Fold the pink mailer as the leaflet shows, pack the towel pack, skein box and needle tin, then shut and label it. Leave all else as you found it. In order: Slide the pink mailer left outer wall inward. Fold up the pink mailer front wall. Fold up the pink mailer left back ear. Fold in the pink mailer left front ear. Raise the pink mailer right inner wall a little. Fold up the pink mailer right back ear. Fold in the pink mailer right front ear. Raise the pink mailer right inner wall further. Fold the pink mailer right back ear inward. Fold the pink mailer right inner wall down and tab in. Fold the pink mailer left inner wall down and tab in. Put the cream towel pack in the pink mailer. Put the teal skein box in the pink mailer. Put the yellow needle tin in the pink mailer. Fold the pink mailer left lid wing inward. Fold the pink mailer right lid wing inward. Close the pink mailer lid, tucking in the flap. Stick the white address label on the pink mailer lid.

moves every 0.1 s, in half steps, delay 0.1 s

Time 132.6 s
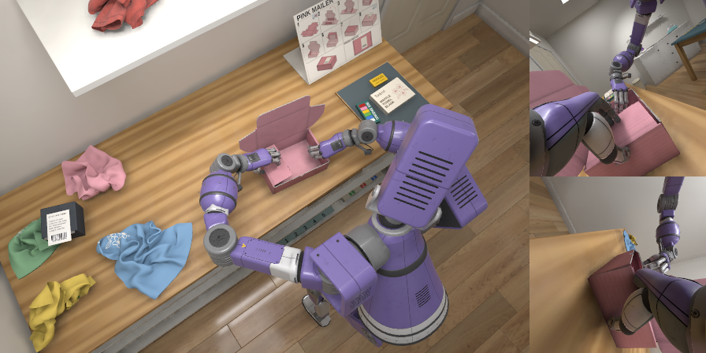C567 R557843422453580537424484438018t515530624i521563626m504563626r487563622e666798400 L510828398534593517418538457054t515485624i521418625m504415625r487414621e476774312

Rt500503500 Li500498500
Lt500501500
Rt500503499 L500504500500498502500m500499501
L504516501496498509500
L503528503490498516500t500499500r500501500
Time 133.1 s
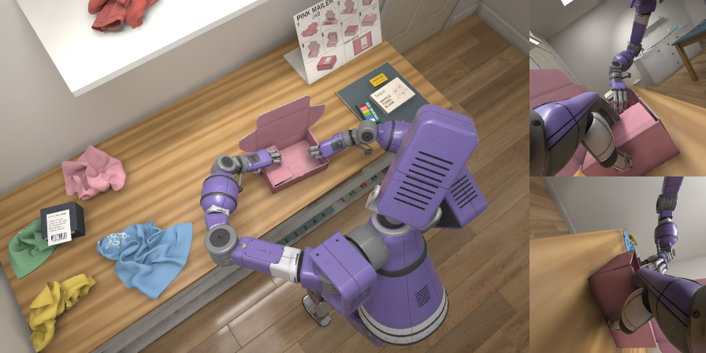C567 R557843422453580537424484438017t515531625i521563626m504563626r487563622e666798400 L511830398533593518418537457063t515493624i521414625m504414625r487414621e476774312

L505534503490500518500t500495500i500503500m500502500
L503534503490500516500t501488499i500507500m500504499r500503500
L502526500490500516500t500493500i500504500m500503500r500505500
L500520500490500516500t500494500i500504500m500504500r500506500
L500516498492500517500t500495500i500504500m500505500r500507500
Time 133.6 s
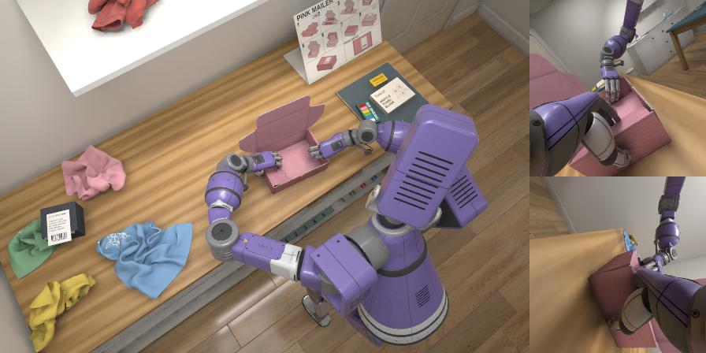C567 R557843422453580537424484438017t515531624i521563626m504563626r487563622e666798400 L511837398518598510414521454053t515485624i521418625m504417625r487418621e477771317

L498518498492500517500i500504500
L498516500493500515500t500495500i500504500m500504500r500505500
L496516499493500513500t500495500i500504500m500504500r500504500
L496514499493500513500t500495499i500505499r500501500
Rt499503500 L495514497493500513500t500494499i500505500m500503500
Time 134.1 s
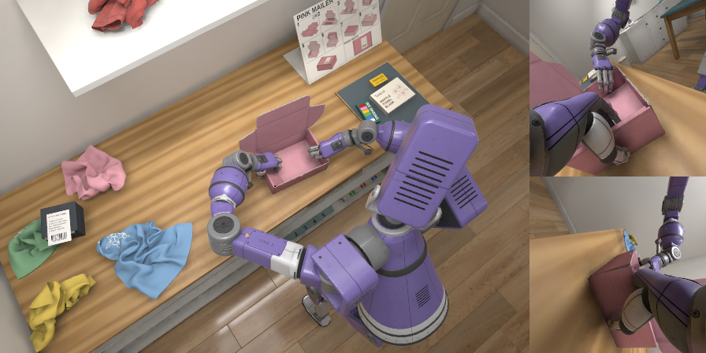C567 R557843422453580537424484438017t515531624i521563626m504563626r487563622e666798400 L510841398506600504412507453042t515480624i521423625m504423625r488425621e477768320

L495516497496500509500t500495499i500504500m500504500r500501500
L493516496501500506500t500495500i500504500m500504500r500501500
L493516496503500505500t500495500i500505500m500504500
Rt500503499 L491514496503500505500t500494499i500505499m500504499r500501500
Lt500493498i500506499m500505499
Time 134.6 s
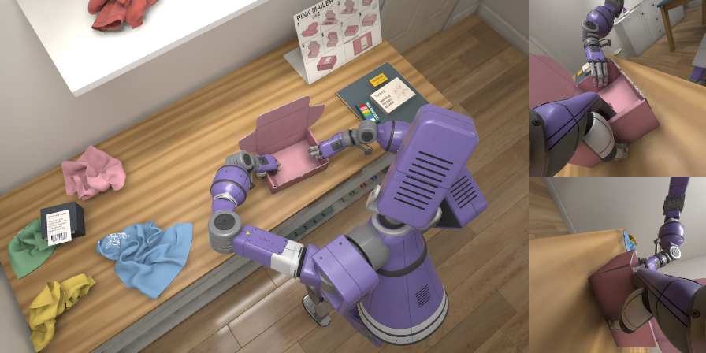C567 R557843422453580537423484438016t515531625i521563626m504563626r487563622e666798400 L508844397499600503412500453030t515474624i521429625m504428625r488426621e477768320

Rt500502499 L494504499500502500500t501492498i500506499r500501500
L495504497500502500500t501492498i500507499m500505500r500501500
L495504497t501491498i500508498r500501500
L493504496500502502500t501491498i500509498m500506499r500502500
Rt500501500 Lt501490497
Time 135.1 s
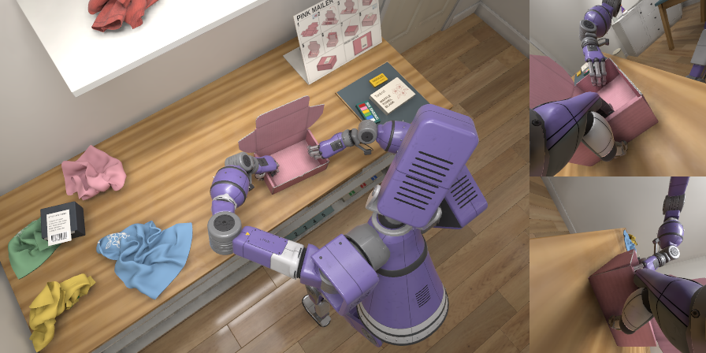C567 R557843422453580537423484438016t515532624i521563626m504563626r487563622e666798400 L508844396499600504411500454026t516471623i521430625m504429625r488427621e477768320

Ri500499499 L493504496t500490497i499509498r500502500
Rt500499500 Lt500489497i499510498m500506498r500502500
L493504496500502500500t500488497i500511498r500502500
L490504498t501487496m501507498r500502500
Rt500499500 L490504498498502502500t501486496i500512497r500503500
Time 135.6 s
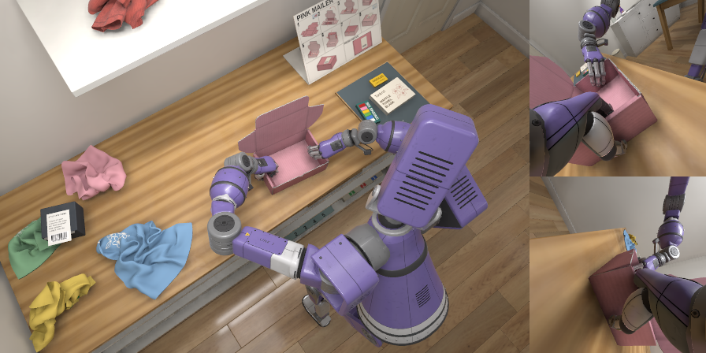C567 R557843422454580537423484438016t515532624i521562625m504563626r487563622e666798400 L507844396499600504410501456024t516469623i521430625m504430625r488430621e477768319

L491504496t500486496i499514497m501508498
Lt500485495r500503499
Lt500484494i499515496r500504499
Lt500483494i500516496m500509497
Ri500500501
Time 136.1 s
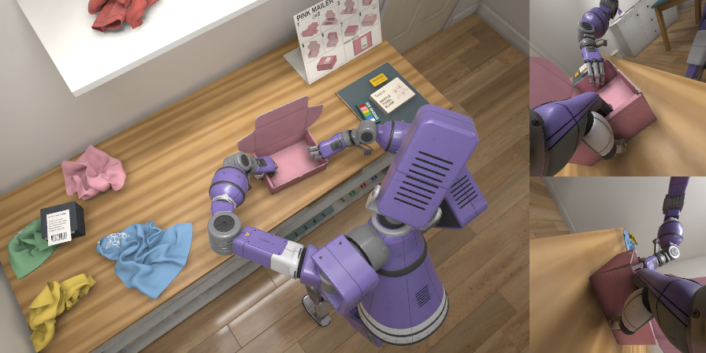C567 R557843422454581537423485438016t515531624i521563625m504563626r487563622e666798400 L507844396499600503410500456022t516468623i520430625m504430625r487431621e477768320

Lt501480493i500517495m500510497
Lt501479492i499517495m500510497r500503499
Lt501479492i499517495
Lt501478491i499516495m500508498r500502500
Lt501478491i500515495m501508498r500502500
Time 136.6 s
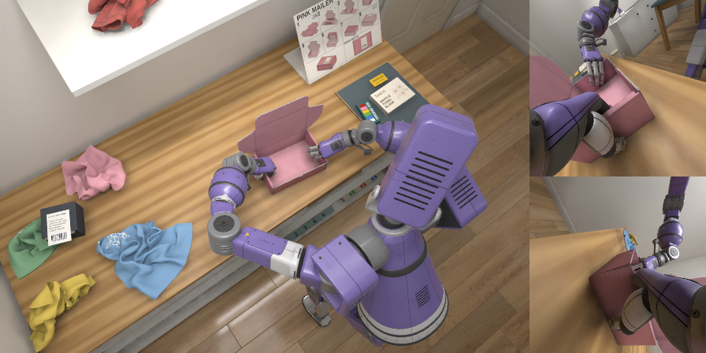C567 R557843422454580537423485438017t515531624i521563626m504563626r487563622e666798400 L506845395498600503410500456007t516461621i520439623m504438623r487436620e477768319

L503500503t502481491i500514495m500506499
L505500503t502481492r500502500
L507500506t501488495i500509497m500504499r500501500
L509500506502502500500t500497499i500501500m500500499r500499500
L509500506t500499500i499500500r500499500
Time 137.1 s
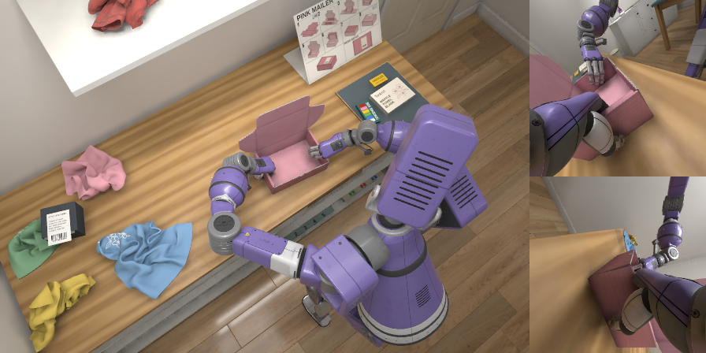C567 R557843422453580537424484438017t515530624i521563626m504563626r487563622e666798400 L506845396498600503410499456005t515461622i521441623m504441623r487438620e477768320

Li499499500m500499500r500498500
Rt501502500 L502502500t500503502i500496502m500496503r500502501
L498502500t500497500i501499501m500498502r500504501
L497502497t501488497i500504499m500501500
L497502497t503477490i500512495m500506497
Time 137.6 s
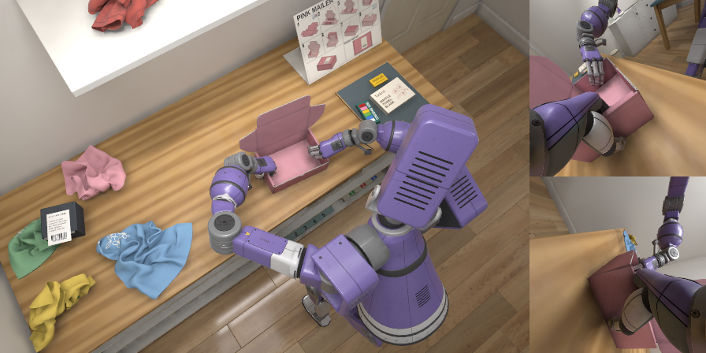C567 R557843422453580537424484438018t515530624i521563626m504563626r487563622e666798400 L507845396498600504410500457010t515464623i521439625m504438625r487439621e477768320

Rt500502500 L497500497t504471485i499516493m501508496
Rt500503500 L496500499r501506498
L496500499i499516494m500508498
hold
Rt501502500
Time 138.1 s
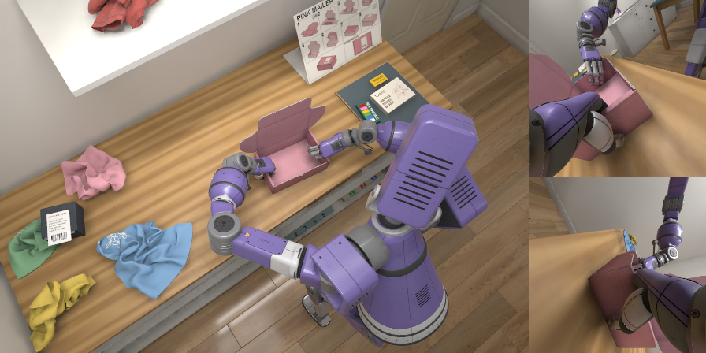C567 R557843422453580537423484438017t515531625i521563626m504563626r487563622e666798400 L506845396498600504410500457004t516459622i520441624m504440624r488441621e477768319

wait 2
Rt501502499
hold
Rt501501499
hold
L500500500506500501500t503477489i500514495m501506497
L501498496526500504500t502482492i500511496m501505497r500504498
L502496492544502505500t501485494i500508497m501504498r500504499
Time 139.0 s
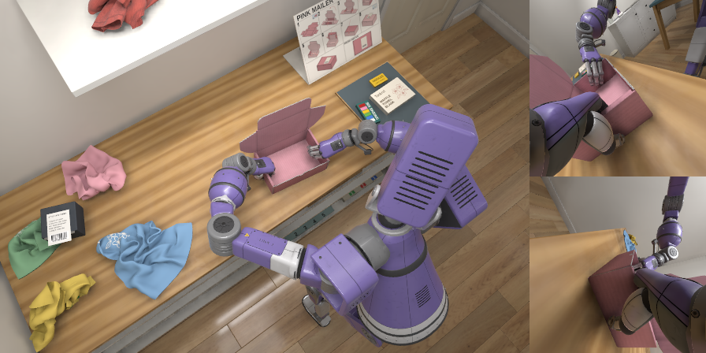C567 R557843422453580537423484438017t515531624i521563626m504563626r487563622e666798400 L506845396497599510410502457004t515460622i520441624m504440624r488441621e476769316

L503496488554504506500t501488496i500507498m500503499r500503499
L502498490558504506500t501489496i500506498
L502506490560508507500t501490496i500505498m500502499
L500512492554508507500t501490496i500505499
Rt500501500 L499510494532506505500i500504499
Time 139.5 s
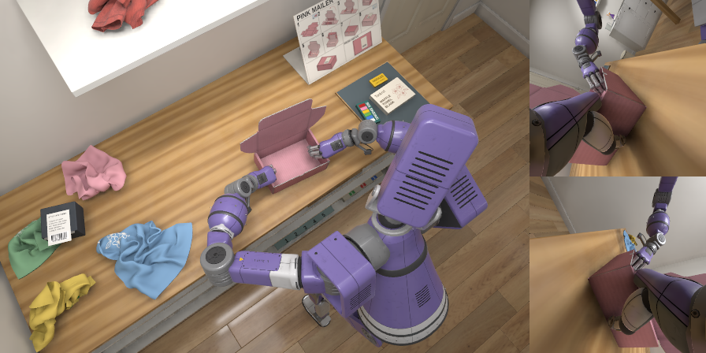C567 R557842422453580537424484438017t515531624i521563626m504563626r487563622e666798400 L506843395494583555407516466006t518462623i521442624m504441624r488442621e474778296

Lt497489496i500502499m500500499r500501500
Lt498489496i500503499m500501500
Rt500499500 L498518498506504501500
Ri500500499 Lm500501500
Lr500502499
L499516496
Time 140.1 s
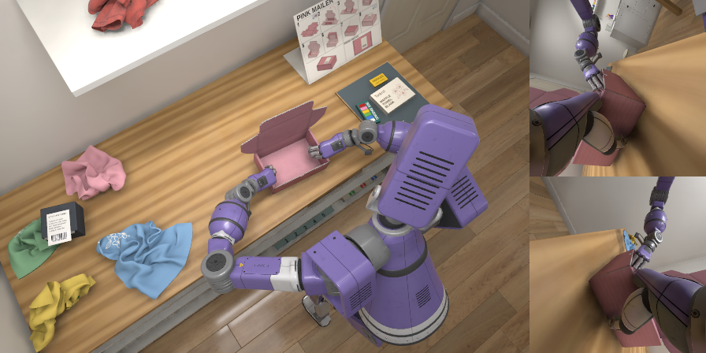C567 R557843422453580537423484438017t515531624i521562625m504563626r487563622e666798400 L506843395493582557407516466006t518462623i521442624m504441624r487441622e474778295

R496502501i500501500 L497510497506504501500
R496500499 L495504497504502501500t499493498i500502499r500501500
R495500497 L494498499502502498500t500498500i500501500m500501500r500501500
R497494495500502498500t500497500i500503500m500504499r500504500 L496488499500500500500t500501500i500499500m500499500r500499500
R500478492502508492500 L501472496497498505500t500502500i500499500m500498500r500498500
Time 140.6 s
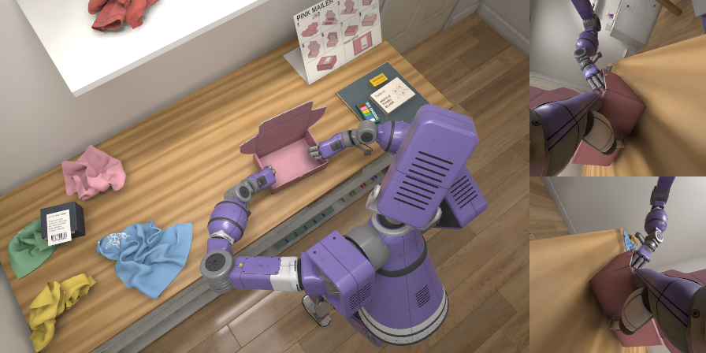C567 R556842421454581537423485438018t515530624i521564625m504563625r487564622e666798400 L505842395493583556408515465008t518463624i521441625m504441624r487441622e474777295

R503460488503514486500t500496500i500504500m500504500r500504500 L508456491494494511500t500499500i500501500m500500499r500500499
R505452487504516482500t500496500i500504500m500504500r500504500 L509452488491492512500t500499500i500499500m500499500r500499500e487420512
R504450491502516482500t500496500i500504500m500504500 L508452490487492512500t500503500i500497500m500497500r500497500e491420514
R502444492494514482500t500495500i500505500m500505500r500505500 L506444493483492504500t498513500i500489500m500490501r500490500e496436511
R501436494485512483500r500503500 L505436495476492497500t498506500i500495500m500497501r500495500e498446510
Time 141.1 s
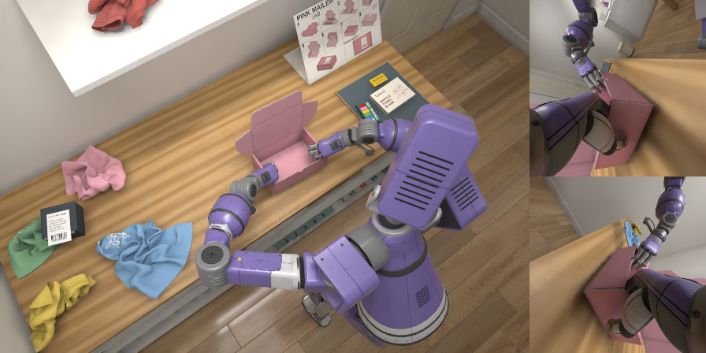C567 R558831419471586542414497449031t515524624i521570625m504570625r487571622e664795403 L506830392482586547409504458016t518468624i521436625m504436624r487437621e471760297

R501432494481510484500t500494500i500505500m500505500r500505500 L503434495475492495500t498509500i500492500m500493501r500492500
R511438496479514485500 L496438489477492493500t498509501i500492501m500492501r500491500
R541450509471532492500m500503500r500503500 L473448465486490491500i500493501
R571466520466550497500 L449460444494488489500t499506500
R587472523462558498500 L439466432499488487500m500498500
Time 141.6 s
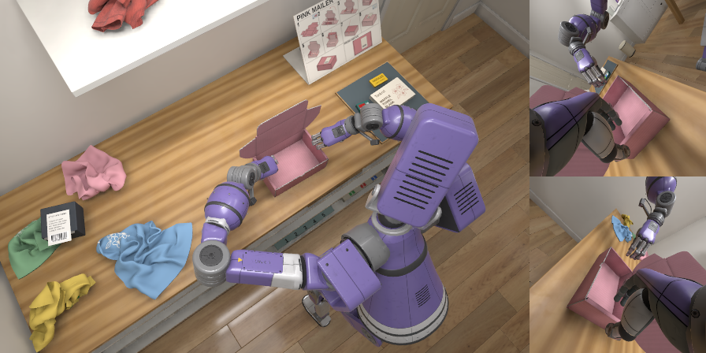C567 R566817420488596526405496470041t515519624i521575625m504575625r487576622e665788407 L501816385485594532413503450040t515481625i521425626m504426625r487425621e471752291

R579474523465552499500 L438466429499488485500
R544486514480530500500 L439468434499490485500
L435466433497488485500
R500502500 L435466433497488485500
L445470443499490487500
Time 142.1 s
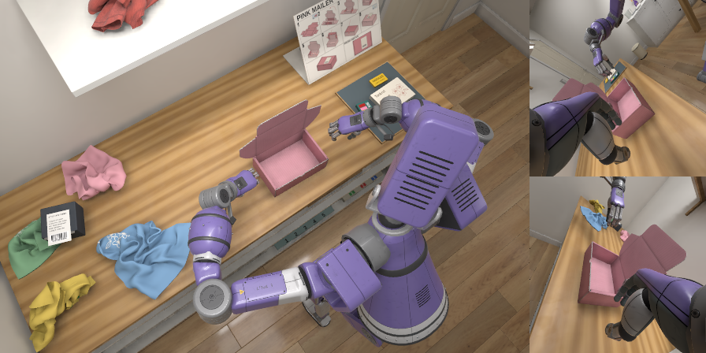C567 R577814422493599512400493495042t515518624i521575625m504575625r487576622e675780404 L486807367494595530420513442041t515481624i521425626m504425625r487424621e474754269

L465482464
hold
hold
hold
hold
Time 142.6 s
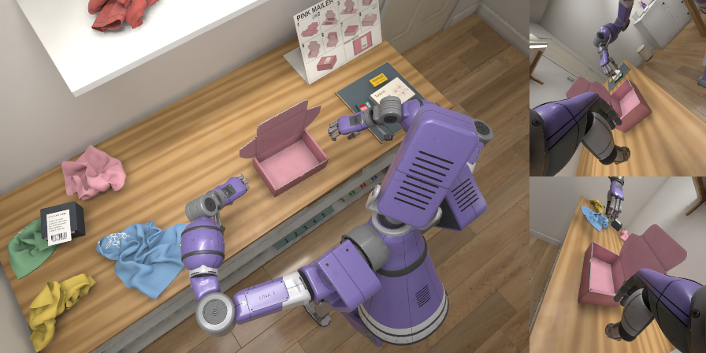C567 R577814422493599513400494495042t515518624i521575625m504575625r487576622e675780404 L482805363496595530422516440041t515481624i521425626m504425625r487424621e475755265

hold
R502498500
hold
hold
R500500498
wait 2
Rt500497501i500505501m500501501
Rt500482501i500522498m500513500r500506500
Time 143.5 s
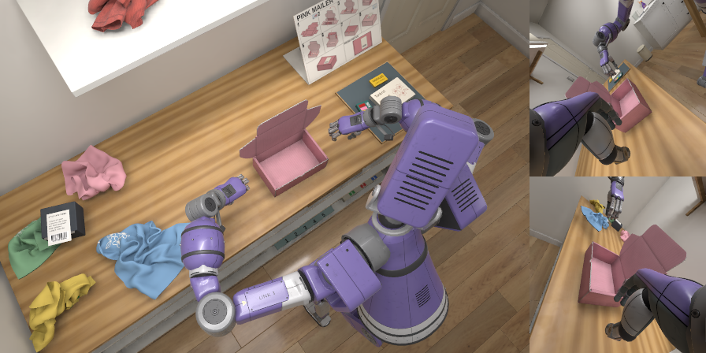C567 R577814422493599513400494495042t515518624i521575625m504575625r487576622e676779403 L482805363496595530422516440041t515481624i521425626m504425625r487424621e475754265

Rt499465496i500537492m500527497r500522498
Rt500455485i500544484m500543488r500536493
Rt500464484i500530487m500539486r500541487
Rt499479486i500520488m500525488r501530488
Rt500492493m500514492
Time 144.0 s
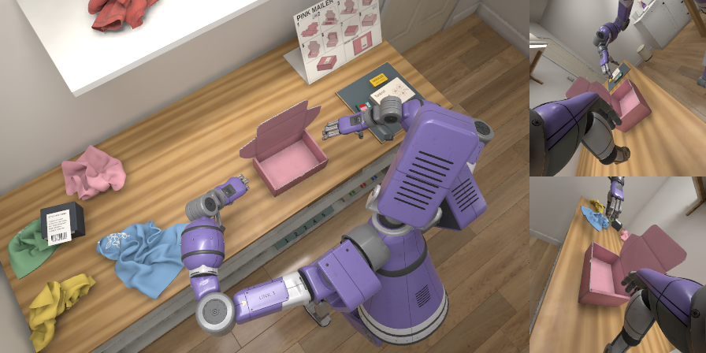C567 R577814422493599513400494495096t515469612i521624611m504621614r487616613e676779403 L482805363496595530422516440041t515481624i521425626m504425625r487424621e475754265

Rt501496496r500510493
R502500500t501500499i500499501m500502499r500504497
R524504522498512500500m500499501
R557508549496526499500t500501501i500499501r500499501
R581512569494536499500m500499500r500498502
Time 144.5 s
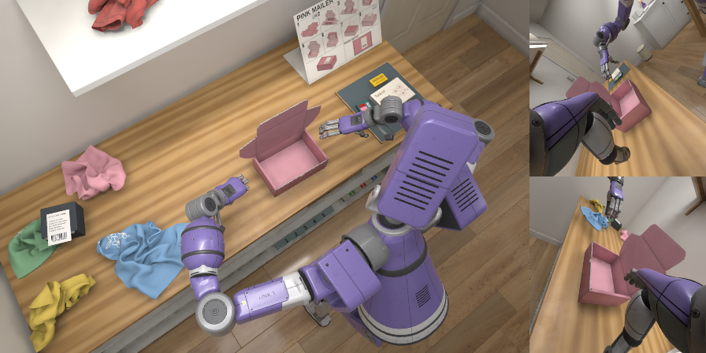C567 R580814425494599512400494500096t515465607i521628608m504629610r488629606e680775401 L481805363496595530422516440041t515481624i521425626m504425625r487424621e475755265

R588512576494538501500t500505504i500497502m500497501r500496504
R584512575496538501500t500502502i500497503m500496503r500497502
R586512576496540499500t500504503i500498501m500499501r500496503
R585510572494540499500t500509505i500495503m500497501r500497503
R585510572494538499500t500501501i500497502m500498502
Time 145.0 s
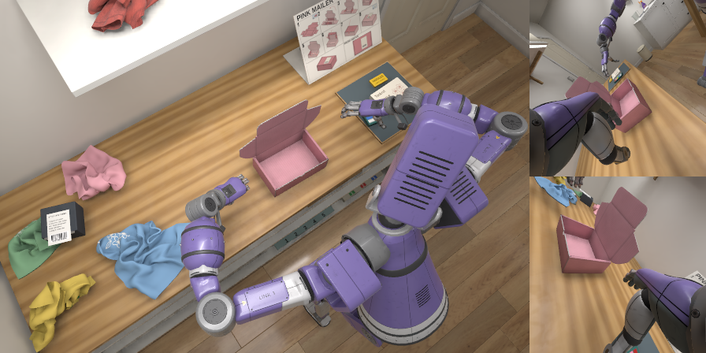C567 R603817443498600509406495534096t515469611i521625610m504626612r488624610e689752395 L482805363496595530422516440041t515481624i521425626m504425625r487424621e475755265

R584512573494538499500t500501502i500497503m500496504r500497503
R586514574494538499500i500498502r500496502
R586512574496540501500t500501501i500497503m500496504r500496503
R586510574496540499500t500503501i500496503m500495503r500496502
R586512574494538499500t500503502i500496503m500495504r500497502
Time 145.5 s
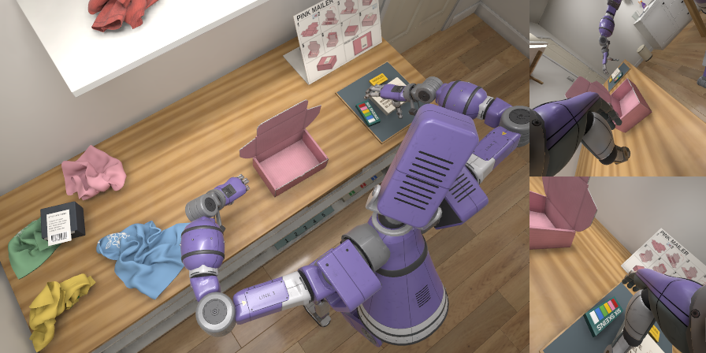C567 R625820462499600504424497565096t515472614i521621615m504621616r488619614e690746394 L482805363496595530422516440041t515481624i521425626m504425625r487424621e475755265

R586512576494538499500i500495504m500496503
R562522573496528499500t500500501
R527540563t500501500
R507554561500504498500t500503501i500499500e467614528
R499554559t500504502i500498501m500499500
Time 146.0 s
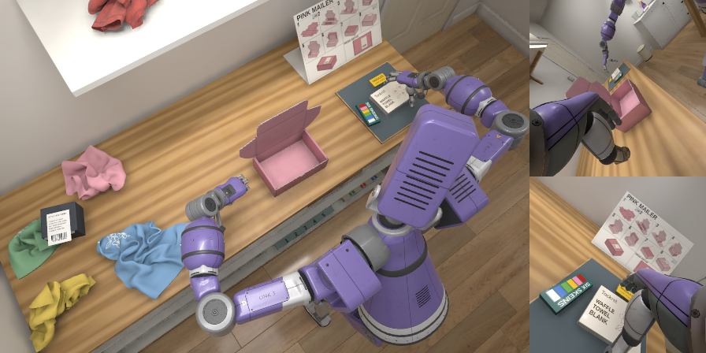C567 R640827480500600499440500580096t515475616i521615619m504616620r488617616e686765398 L482805363496595530422516440041t515481624i521425626m504425625r487424621e475755265

R497538544t500499499i500501499m500500499
Rt501501501i500501500m500500499
Rt502501500m500501500
hold
hold
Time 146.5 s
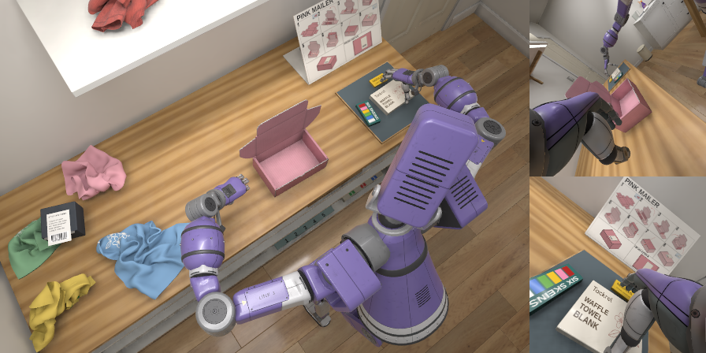C567 R640833487501600500441500580096t516478617i521616619m504616619r488617616e681774401 L482805363496595530422516440041t515481624i521425626m504425625r487424621e475754265

hold
R498520500500498502500t500499500
R498538498
R498554498
R500552500t498500500
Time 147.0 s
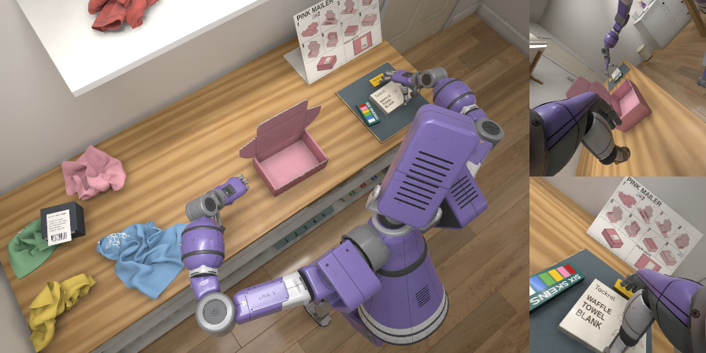C567 R640838487500600500440500580096t517478617i521616619m504616620r488617616e680777401 L482805363496595530422516440041t515481624i521425626m504425625r487424621e475754265

R500534500
R500514500
hold
Rt500502501i500495503m500497502r499498502
Rt500504503i500492504m500494503r499496503
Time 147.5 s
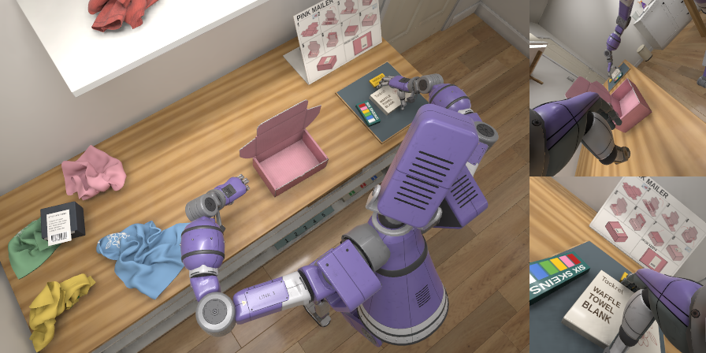C567 R639844487500600500440500580096t515478617i521616619m504616620r488617616e679779401 L482805363496595530422516440041t515481624i521425626m504425625r487424621e475754265

Ri500492504m500494503r500495503
Rt500503502i500498501m500495503r500494503
Rt500504502m500495503r500494503
Rt500501500m500495502
Rm500494501r500496502
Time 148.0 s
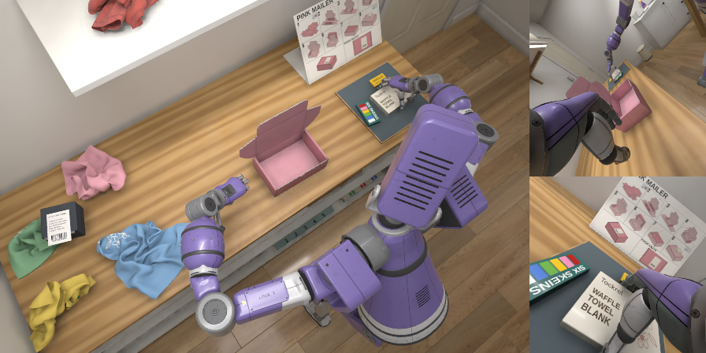C567 R639844487500600500440500580096t515483620i521612621m504609624r487609620e679779401 L482805363496595530422516440041t515481624i521425626m504425625r487424621e475754265

Rm500494501r500496501
Rr500495501
Rr500501500
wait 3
Rt500503501i500496502m500499500r500499500
Rt500508503i500493503m500498501r500498501
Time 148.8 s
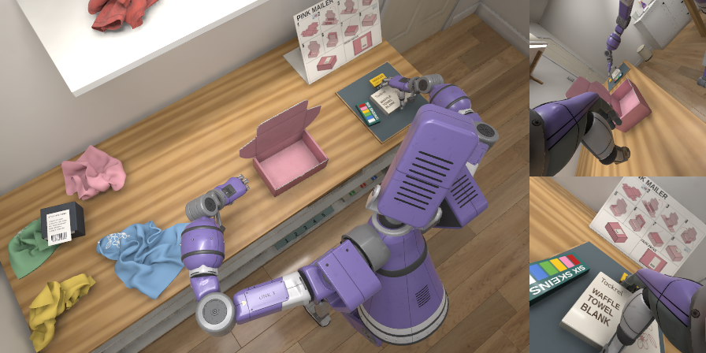C567 R639844487499600500440499580096t515482620i521611622m504607625r487608621e679779401 L482805363496595530422516440041t515481624i521425626m504425625r487424621e475754265

Rt500512503i500490503m500496500r500497501
Rt500512503m500495501
R500502500
Rt499508502m500495501r500497501
Rr500496501
hold
R500498502
R500480502
R498458502
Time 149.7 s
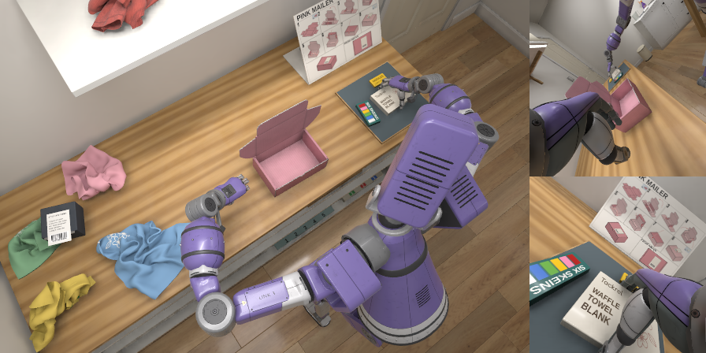C567 R640844487500600500440500580096t516486622i521608622m504607625r487607622e679779401 L482805363496595530422516440041t515481624i521425626m504425625r487424621e475755265

R498428489502500500500
R499412469
R502406445
R493420427
R457452423t498507502
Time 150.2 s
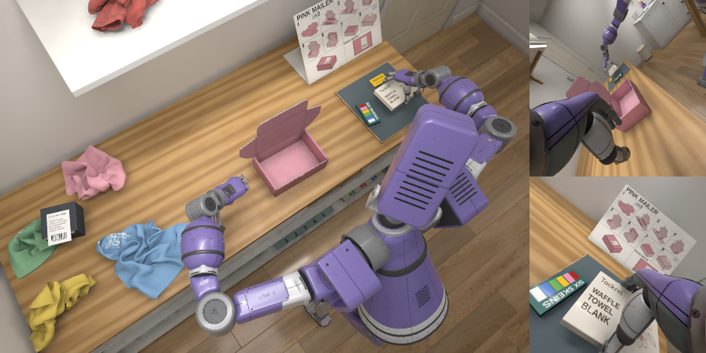C567 R640825479500600501440499580096t516486622i521609622m504607625r487607622e689755396 L482805363496595530422516440041t515481624i521425626m504425625r487424621e475754265

R421482428498502502500
R402500434
R401500436
R400498433498502502500
R401498436
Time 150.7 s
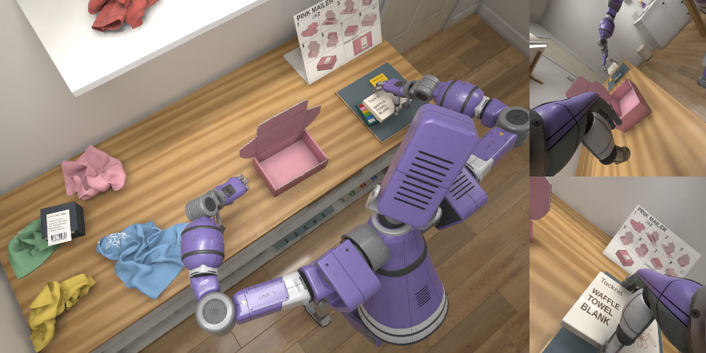C567 R619821461500600500441500581096t515485622i521608623m504606625r487606622e689754396 L482805363496595530422516440041t515481624i521425626m504425625r487424621e475754265

R401498436500502500500e476602517
R403498438500502500500e460604522
R401498436500502500500
R400500433
R401498436500502500500
